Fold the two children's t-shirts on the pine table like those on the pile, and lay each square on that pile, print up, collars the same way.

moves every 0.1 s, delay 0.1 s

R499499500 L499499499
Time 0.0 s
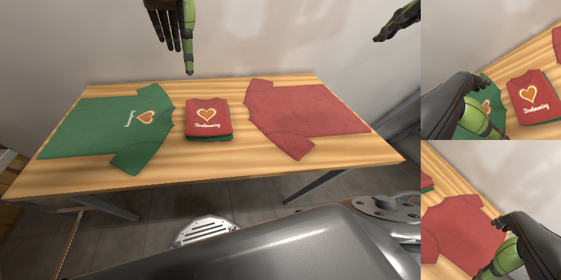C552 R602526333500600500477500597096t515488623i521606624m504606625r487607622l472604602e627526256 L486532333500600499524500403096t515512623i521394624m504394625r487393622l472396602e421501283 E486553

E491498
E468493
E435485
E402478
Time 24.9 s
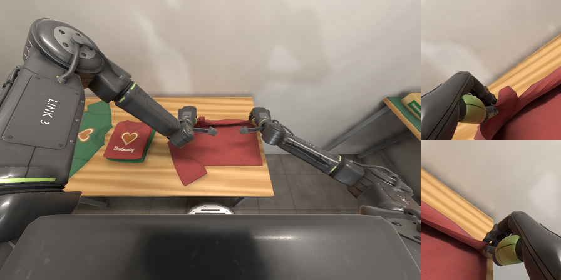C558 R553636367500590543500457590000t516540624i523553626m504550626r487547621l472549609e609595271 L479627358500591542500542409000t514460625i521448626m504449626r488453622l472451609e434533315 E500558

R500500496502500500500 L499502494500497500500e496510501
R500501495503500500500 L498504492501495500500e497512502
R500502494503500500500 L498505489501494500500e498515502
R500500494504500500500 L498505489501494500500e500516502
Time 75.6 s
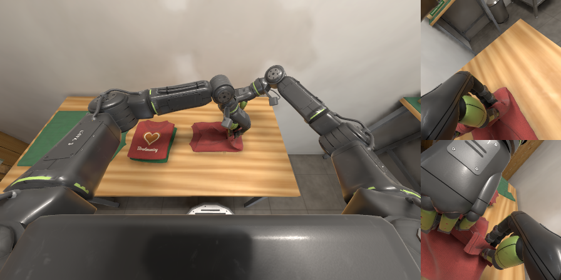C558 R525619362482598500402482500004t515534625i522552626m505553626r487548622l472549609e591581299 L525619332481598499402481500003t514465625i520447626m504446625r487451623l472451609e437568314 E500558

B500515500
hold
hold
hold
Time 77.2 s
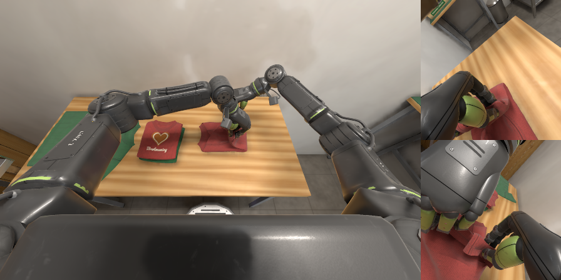C558 R524619362484599500401484500004t515534625i522552626m505553626r487548622l472549609e591581300 L523620332483599499401483500003t513465625i520447626m504446625r487451623l472451609e436569314 E500558

R491499499501500490500 L491500499500500490500
R490501499501500489500 L490501499500500488500
R489502499500500488500 L489502499500500488500
R489502499500500488500 L489503498501500488500
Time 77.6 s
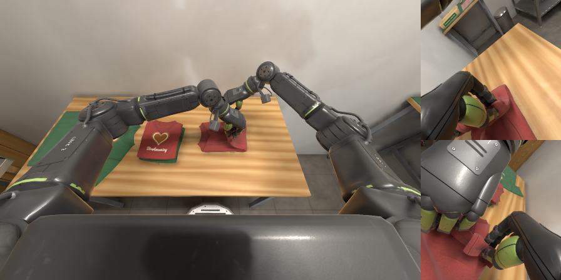C558 R521620362500600500400500500004t515534625i522552626m505553626r487548622l472549609e586577304 L521620332499600499400499500003t514464625i520447626m504446626r487451623l472451609e425575310 E500558

R489503499500500487500 L489504499501500487500
R490504499500500487500 L489504499500500487500
R489503499500499488500m500489495 L489504499500500487500
R489504498500499488500i497482492 L489505499500500488500
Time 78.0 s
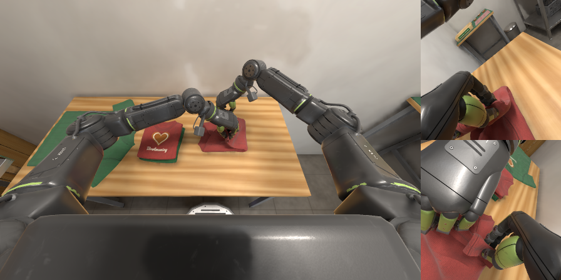C558 R518621362516599500401516500004t515533625i522552626m505552626r487548622l472549609e581575308 L518622332515599500401515500003t514464625i520446626m504446626r487451623l472451609e417580305 E500558

R489505498501500488500 L489505499500500489500
R490506499501500489500t504533486i497482492 L490506499500500490500
R490506499500500490500m501489495 L490507499500500490500t505469486
R490508498500500491500i497482492 L490508499500500490500
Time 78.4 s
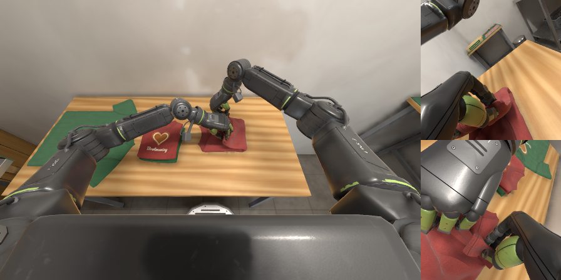C558 R514624362534594500406534500004t515533625i522551626m504551626r487548622l472549609e570572312 L513625332533594500406533500003t514463624i520446626m504445626r487451623l472451609e409589296 E500558

R490509499500500491500t504534485 L489510499500500490500i499521491
R490510499500500490500t504535485 L490511499500500490500
R490510499501500490500t504536485i496482492m501489495 L490511499500500490500
R490511498501500491500 L490511498500500491500m500511495
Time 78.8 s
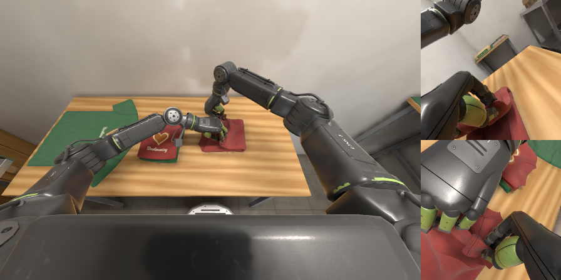C558 R511628362546589499411546500004t515532625i523550626m504551626r487548622l472549609e563571313 L510629332546589500411546500003t514463624i522445627m504445626r487451623l472451609e407594290 E500558

R491510498500499492500 L492510498500500492500
R493509498500499493500t504537484m501489494 L494509499500500493500
R495506499500500495500 L496507499500500495500t505469486m502512495
R497504499500500497500 L497504499500500497500
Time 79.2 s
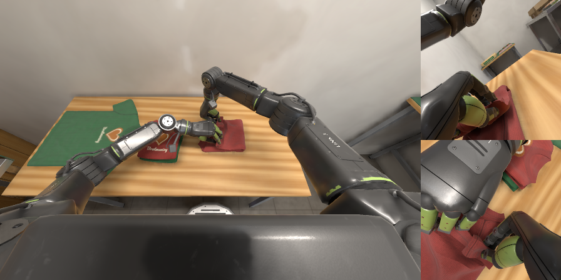C558 R507632362556583500417556499003t515532626i522549625m505550626r487548622l472549609e553571314 L506633332556583500417556500002t514462624i522445627m503445627r487451623l472451609e406601283 E500558

L499501499m502512494
L500500499
hold
hold
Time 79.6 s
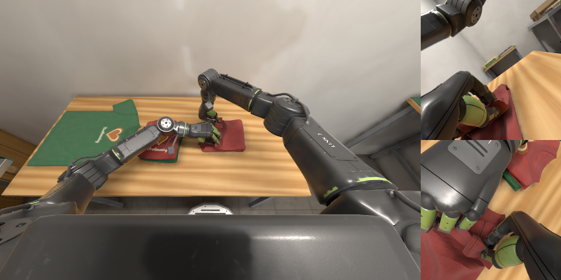C558 R506633362559581500419559499003t516532626i522549625m507550626r487547622l472549609e550571314 L505634332559581500419559500002t515462624i522445627m505445627r487451623l472451609e407602281 E500558

hold
hold
R502499498 L502499499
hold
hold
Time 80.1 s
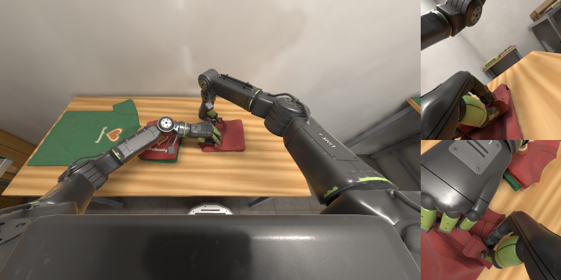C558 R507633362559581500419559499003t516532626i522549625m507550626r487547622l472549609e551571314 L506634332559581500419559500002t515462624i522445627m505445627r487451623l472451609e407602281 E500558

R501499499
hold
Rt503537485 Lt504470486
R500500499t502527490i498492497m497495497r500505501l499505501 L500500499t503479491i498514494m500506495r500497500l499495501
Rt500509496i499506499m497507499r500510500l499512501 L499500499t501497498i499497499m499496498r500491500l499488501e499498502
R499501499t499495499i499515501m498515500r499521502l499518501 L499501499t501510500i499490499m499491498r500484499l500482500
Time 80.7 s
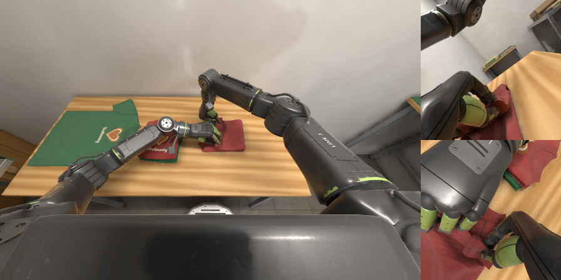C558 R507634362559581500419559499004t516532626i522549625m507550626r487549622l472550610e551571314 L506635332559581500419559500003t514462624i522445627m505444627r487451623l472450610e407602281 E500558

Rt500492499i499516499m499512499r500515500l501517500 L499500499t501513500i500487499m500489499l501487499
R499500498t500491500i499515499m499512499r500509499l502509499 L500500499t500513501i500489499m500491500r501493499l501494499
R499500498t500496500i500506500m500505500 L499500499t500505500i500496499m500496500r501495500l501496500
R499501499500500504500i500501500m500502500 L499501499500500504500
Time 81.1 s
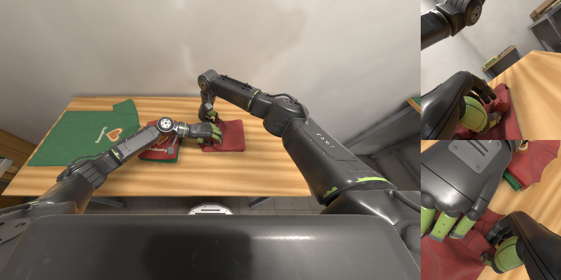C558 R506634362559581500419559499027t515526624i521569625m504567625r487567622l472569610e550572313 L505635332559581500419559500028t515475624i521431625m504432625r487435621l472433609e406602281 E500558

R499501499500500508500t500501500i500498500 L499501499500500509500t500499500i500502500m500501500
R499500499501501511500 L499500499501500511500
R499500499501501511500e516503499 L498500499501500511500t500496500r500504500l500503500
R499500499500500511500 L498501499500500511500t500492498i500502499m500502499l500504500
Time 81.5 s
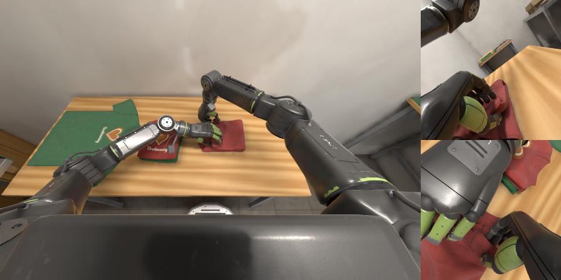C558 R505635362549587500413549500027t515526624i521568625m504568625r487568621l473569609e556574313 L504636332548588500412548500027t515474624i521433625m504432625r488432622l473431610e404597285 E500558

R498500500500500511500 L498500499500500510500t500493499m500502500r500504500
R497500499500500511500 L497500499500500510500t500497500i500501500m500501500l500502500
R497500499500500511500 L497500499500500511500t500501500
R497500499500500511500 L497500499500500511500t500502500r500501500l500502500
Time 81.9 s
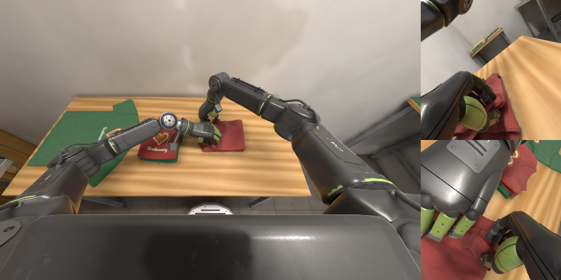C558 R503636363536593500407536500027t515526624i521568625m504568625r487568621l473569609e560576312 L502637332536593500407536500018t515467623i521434625m504434625r488437622l473434610e404593288 E500558

R498500499500500510500 L497500499500500511500r500502500
R497499498500500510500 L497499499500500510500t500505501i500499500m500499500r500495500l500495500
R496499499500500510500 L497499498500500509500
R496500499500500509500 L496500498500500509500e502488510
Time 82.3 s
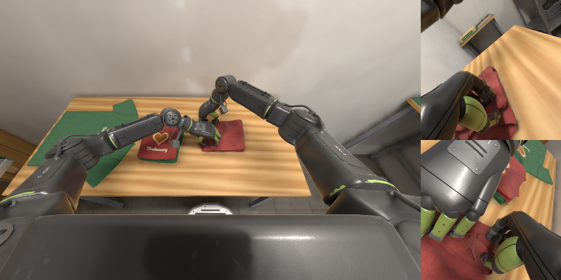C558 R501637362521598500402521500027t515526624i521568625m504568625r487568621l473569609e564579310 L499638332521598500402521500021t515470623i521434625m504434625r488437622l473435610e404588293 E500558

R496500499500501509500 L495500499500500510500
R495499499500501510500 L495499500500500510500
R495500499500500510500 L495499499500500509500
R495500499500500509500 L495500499500500509500
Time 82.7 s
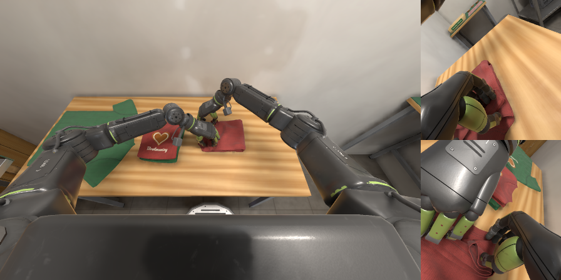C558 R497637362505600500400505500027t515526624i521568625m504568625r487568621l473569609e566584308 L497638332505600500400505500025t515473624i521433625m504433625r488432622l473431610e406583297 E500558

R495500499500500508500 L495500499500501509500
R497498499500500506500 L496499499500501506500
hold
hold
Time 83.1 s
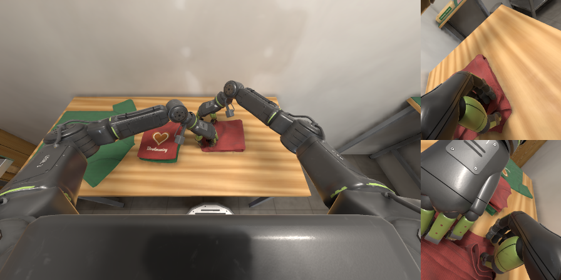C558 R495637363495600500400495500027t515526624i521568625m504568625r487568621l473569609e567586306 L494638332495600500400495501025t515473624i521433625m504433625r488432622l473431610e407581299 E500558

hold
hold
hold
L501499499
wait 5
R499500498501500501500 L499500499501500501500
R497501498501500502500 L498501499501499502500
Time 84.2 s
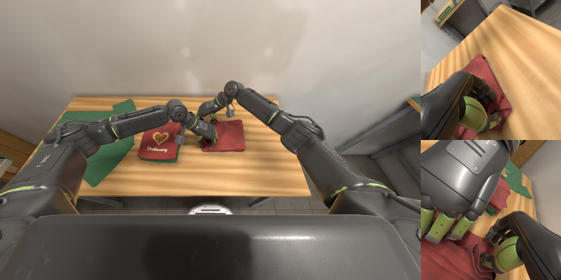C558 R495637362495600500400495500027t515526624i521568625m504568625r487568621l473569609e567586306 L494639332495600500400495501025t515473624i521433625m504433625r488432622l473431610e407581299 E500558

R496502498500500504500 L496501499500499503500
R495502499500500505500 L495501498500500504500
R495503499500500506500 L495502499500500505500
R495502498500500506500 L495502499500500505500
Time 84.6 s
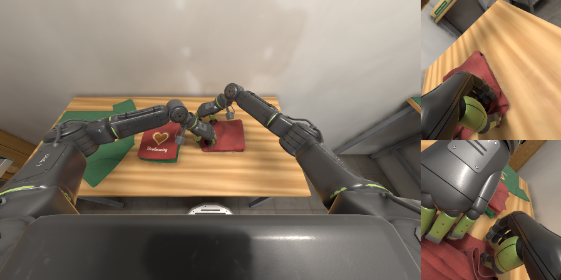C558 R493639362488599500401488500027t515526624i521568625m504568625r487568621l473569609e566589305 L492640332489599500401489500025t515473624i521433625m504433625r488432622l473431610e407580300 E500558

R495502498500500504500 L494502499500500504500
R494501499500500503500 L494501499
R494501499500500502500 L494501499500500502500
R494501499500500502500 L494501499
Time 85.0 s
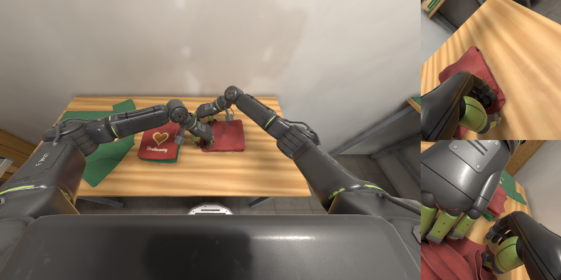C558 R490640362483599500401483500027t515526624i521568625m504568625r487568621l473569609e564590304 L489641332485599500401485500025t515473624i521433625m504433625r488432622l473430610e407579300 E500558

R494501499500500502500 L494501499
R494500499500500502500 L494500499500500501500
R494499498501500502500 L494500499
R493499498 L493500499501500501500
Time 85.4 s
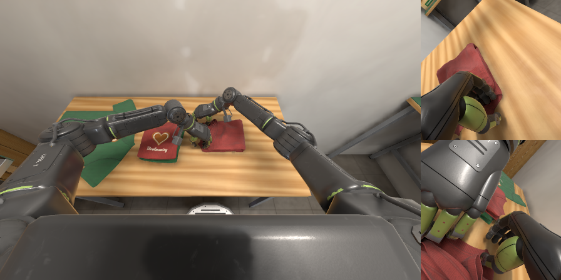C558 R487641362480598500402480500027t515526624i521568625m504568625r487568621l473569609e563591304 L486641332484599500401484500025t515473624i521433625m504433625r488432622l473430610e406579299 E500558

R493500499 L492500499
R492499499 L492499499
R493499499 L492499499
R493499499 L493499499
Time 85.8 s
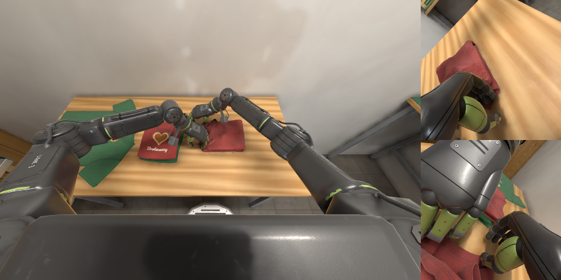C558 R484641362480598500402480500027t515526624i521568625m504568625r487568621l473569609e560591304 L482641332483599501401483500025t515473624i521433625m504433625r488432622l473430610e403579297 E500558

R493498499 L494498499
R494496499500500499500 L495496499500500499500
R495491498500500497500 L494492499500500498500
R495486498500500497500 L494487499500500497500
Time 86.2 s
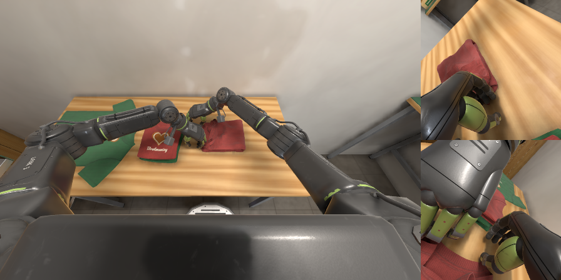C558 R481640362481598500402481500027t515526624i521568625m504568625r487568621l473569609e558590305 L480641332484599501401484500025t515473624i521433625m504433625r488432622l473430610e401578296 E500558

R496483499500500497500 L496483499500500496500
R497482499500500497500e499486508 L497482499500500497500
R499482498500500496500e500486508 L499482498500500497500
R501482499500500496500 L500483499500500496500
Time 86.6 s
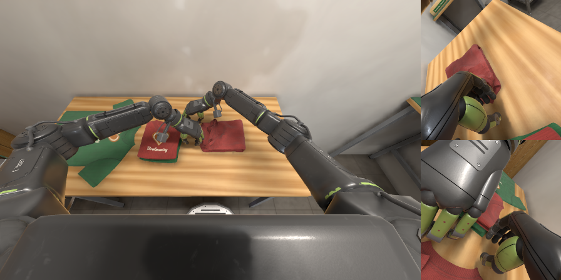C558 R479634362486599500401486500027t515526624i521568625m504568625r487568621l473569609e558586307 L478634332489599501401489500025t515473624i521433625m504433625r488432622l473431610e397576294 E500558

R502483499500500496500 L503484499500500496500
R504483499500500496500 L504484499500500496500
R506482499500499496500 L506483499500500496500
R508483499500500496500 L507484499500500496500
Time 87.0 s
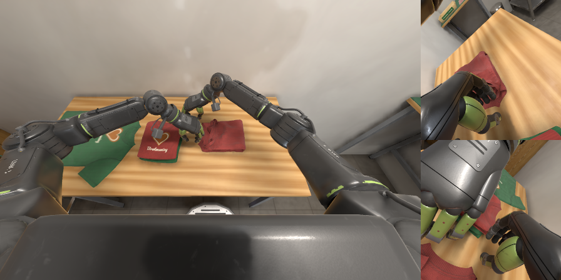C558 R480627362492600500400492500027t515526624i521568625m504568625r487568621l473569609e558582310 L479627332495600501400495500025t515473624i521433625m504433625r488432622l473430610e395574293 E500558

R507486498500500497500 L507486499500500497500
R506490498500500498500 L505490499500500498500
R503494499 L503494498
R502497499500500499500
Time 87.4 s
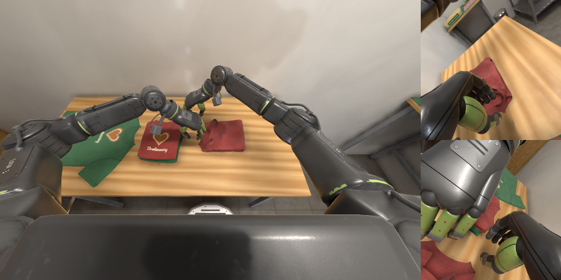C558 R483622362496600500400496500027t515526624i521568625m504568625r487568621l473569609e560578311 L482622331500600501400500500025t515473624i521433625m504433625r488432622l473430610e395573294 E500558

L501499499
hold
Rt500505500i500495500m500495500r500494500l500495500 L502499499t500495500i500505500m500505500r500505500l500505500
R505499498t500503500i500497500m500499500r500495500 L505499499i500510500m500510500
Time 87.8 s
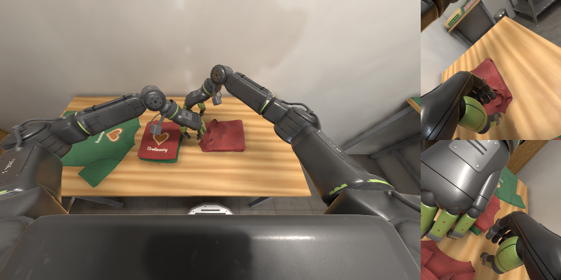C558 R483622362497600500400497500024t515527624i521566625m504566625r487566621l473568609e560578311 L482622331500600501400500500023t515472624i521434625m504434625r488433622l472432610e395573294 E500558

R511499498500500501500t501511497i500495499m500498499r500495500l500495500 L510499500t500495500m500504500r500506500l500506499
R518499497t500504500i500496500m500495500r500495500l500494500 L517500501500500501500t500496500i500505500m500505500r500506500l500506499e513500511
R523500496500500501500m500496501r500495500 L522500501500500502500t500496500r500505500l500505500e517499514
R526502495500500501500i500497501m500496501 L525501501500500502500t500496500e520500515
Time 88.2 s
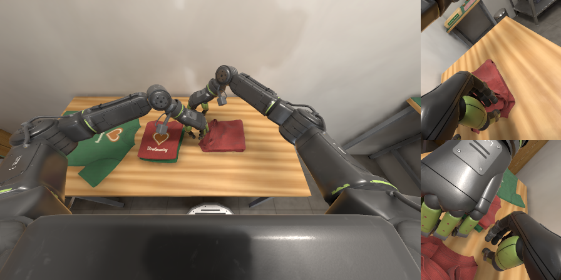C558 R489622361496600500400496500013t515534624i521561625m504562625r487559622l472561610e567579310 L488623332498600500400498500009t515466624i521443625m504442625r488441622l472439609e400573298 E500558

R526502495500500502500t500502500i500496500m500495500 L526502501500500502500i500502500m500501500
R525503496t500506498i500496499m500497499 L526503501500500502500t500494498i500504499m500502499
R525504497500500501500t501517495i500492497m500495498 L525504500500500502500t500498500i500501500m500501500
R523504497500500501500t500502500i500498500m500499500 L523505499500500502500t500501500i500499500
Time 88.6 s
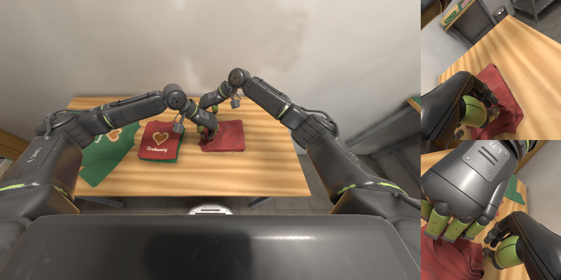C558 R500624360494600500400494500000t516541622i521555624m504557625r487558621l472560609e575582306 L499624333495600500400495500001t515461623i521445625m504444625r488442622l472441609e409574304 E500558

R521504497500500502500t501505498i500497499m500498499 L521505499500500502500t500502501m500499501
R520507497500500502500t499492502i500503501m500502501 L520506500500500502500
R520509498500500502500t500500501i500501500m500499500e513503493 L520508499500500502500
R518511498500500503500t500505499i500497499m500498500 L519512499500500503500
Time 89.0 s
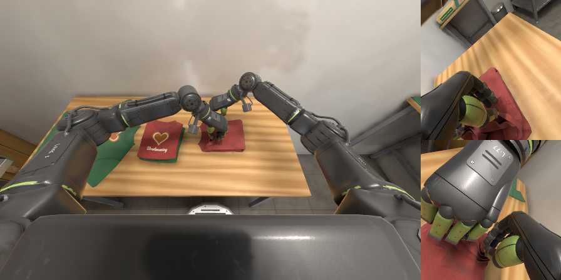C558 R508626359491600500400491500002t515540623i521556625m504557625r487558621l472560609e580584304 L506627333492600499400492500005t515463624i521444625m504443626r488442622l472441609e416575306 E500558

R517514498500500503500t501509497m500497499 L518514499501500503500
R515515498500500502500t500495502i500502501m500502501 L515515499501500502500
R512514499500500502500 L513515498500500502500
R508511499500500502500 L509512499500500502500
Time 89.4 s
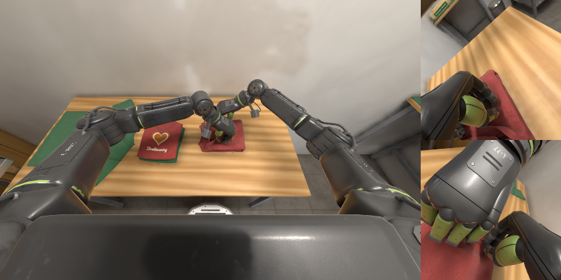C558 R514632359488599500401488500000t515541623i521556625m504556625r487558621l472560609e585586300 L513634333488599500401488500005t515463624i521444625m504443626r488442622l472441609e424578309 E500558

R505509499 L505508499
R499506499 L499505499
R494504499 L494504499
R491504499 L491504499
